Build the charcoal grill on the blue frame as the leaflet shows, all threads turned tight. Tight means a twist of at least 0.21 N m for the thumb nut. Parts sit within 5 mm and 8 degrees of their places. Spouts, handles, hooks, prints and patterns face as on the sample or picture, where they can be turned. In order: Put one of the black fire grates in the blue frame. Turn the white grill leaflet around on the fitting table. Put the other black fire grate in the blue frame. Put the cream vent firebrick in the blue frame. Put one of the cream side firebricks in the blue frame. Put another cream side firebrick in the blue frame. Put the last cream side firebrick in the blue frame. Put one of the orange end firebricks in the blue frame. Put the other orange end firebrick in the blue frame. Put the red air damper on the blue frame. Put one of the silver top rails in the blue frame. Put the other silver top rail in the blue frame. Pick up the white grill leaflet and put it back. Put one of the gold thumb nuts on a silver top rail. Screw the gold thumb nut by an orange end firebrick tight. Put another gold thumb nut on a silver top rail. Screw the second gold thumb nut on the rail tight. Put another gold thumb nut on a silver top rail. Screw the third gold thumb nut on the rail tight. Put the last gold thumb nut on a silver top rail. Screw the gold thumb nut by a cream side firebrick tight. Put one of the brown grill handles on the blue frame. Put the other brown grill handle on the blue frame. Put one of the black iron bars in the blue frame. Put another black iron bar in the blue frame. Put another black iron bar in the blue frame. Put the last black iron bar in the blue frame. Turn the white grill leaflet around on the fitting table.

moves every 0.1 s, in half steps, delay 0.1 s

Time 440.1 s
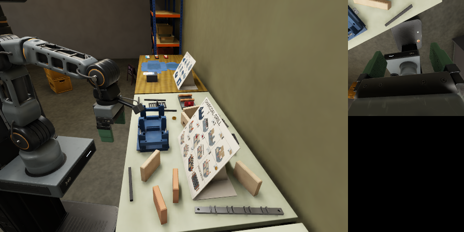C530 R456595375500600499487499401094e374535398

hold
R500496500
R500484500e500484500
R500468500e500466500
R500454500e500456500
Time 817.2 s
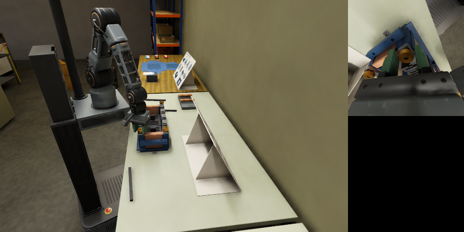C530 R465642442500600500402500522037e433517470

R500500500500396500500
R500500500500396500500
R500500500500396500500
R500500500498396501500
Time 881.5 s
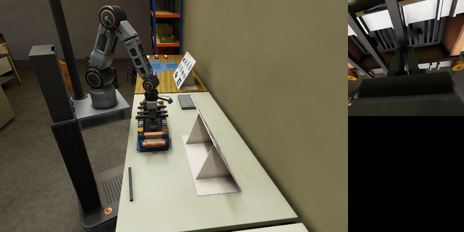C530 R478640474500600500512500401012e437515486

R500512500
R500506500
hold
hold
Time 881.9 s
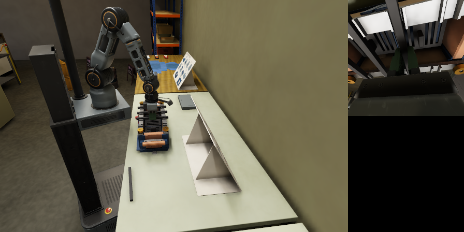C530 R478642474500600500512500401012e439517485

R500500500500502500512
hold
hold
hold
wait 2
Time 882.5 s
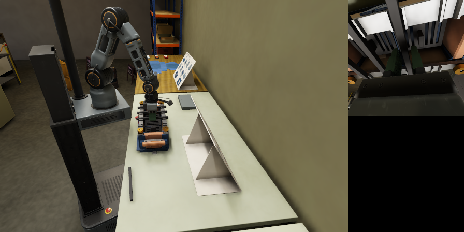C530 R478642474500600500511500401024e439517485

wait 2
R500486500500500500511
R499472496
R495466485500506500500
R493470469500516500500
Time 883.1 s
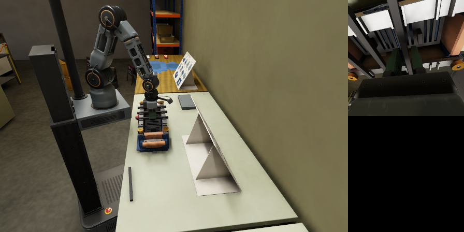C530 R477638474500600500511500401024e437515486

R491478448500526500500
R488486433498532501500
R485492423499536502500
R484496419500538500500
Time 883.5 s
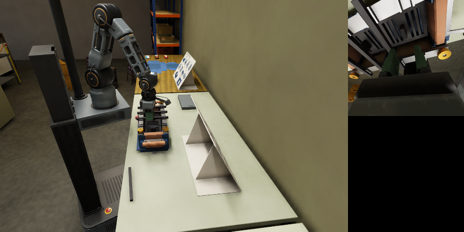C530 R475634462500600500491499400035e431514483

R483500417500538500500
R483502415498540501500
R483504417498540501500
R483504417500540500500
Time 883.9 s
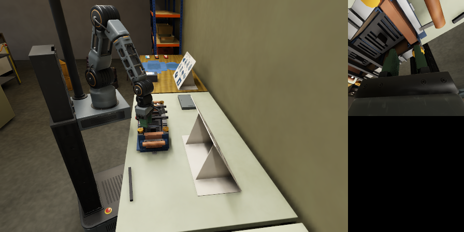C530 R471634444499600500463500407035e431515476

R483506417500540500500
R483508415498540501500
R483510417498538501500
R483510417498538501500
